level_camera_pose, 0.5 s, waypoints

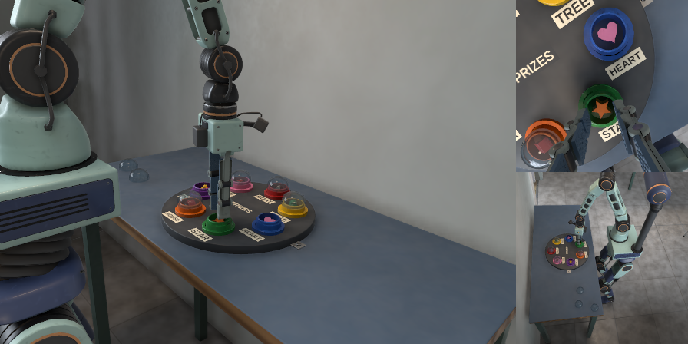R -66 338 763, 0 100 0, 42 0 -91, 34. Base. Camera 412, 1 33 94, 100 -4 0
R483584441500600500542500409034 B500500500

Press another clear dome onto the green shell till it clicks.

R470577453500600501542501409067
